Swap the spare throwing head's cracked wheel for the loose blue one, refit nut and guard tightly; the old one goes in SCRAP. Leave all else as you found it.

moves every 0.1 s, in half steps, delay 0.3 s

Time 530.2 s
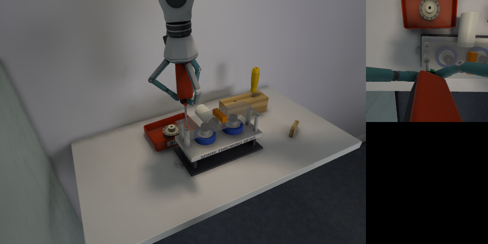C536 R497594398503600499600497494025t500482665i517509666m485512666e574483409

R504498499
hold
R504498499
hold
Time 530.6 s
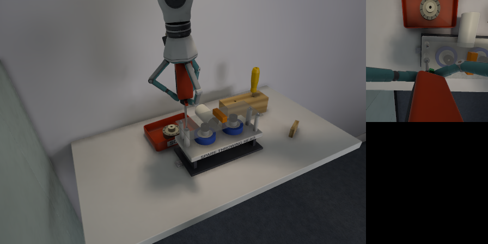C536 R497594398504600499600496496025t500482665i518508666m486513667e575483409

hold
R502486498
R504472501
R512456512502502502500
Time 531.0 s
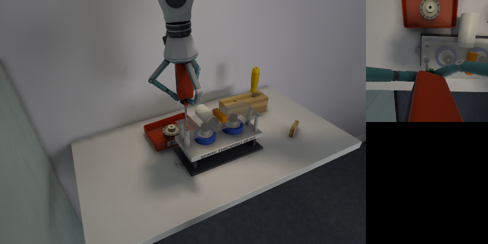C536 R497594398504600499600496496025t500482665i518508667m486513667e575483409

R524444530502500502500
R546456555502496502500
R565488578500494500500
R575510596500492498500e589558529
